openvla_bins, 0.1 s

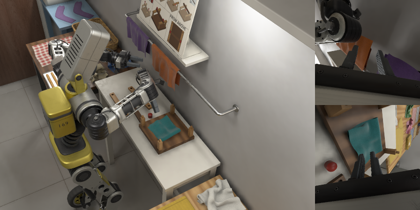R -6 30 1945, 35 94 1, 33 -12 -93, 14. L -100 -236 1972, 96 20 -19, 28 -67 69, 44. Base. Camera 1485, 1 -71 -70

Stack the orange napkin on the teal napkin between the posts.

129 128 126 132 126 125 103 128 128 128 128 128 128 102 128 128 128
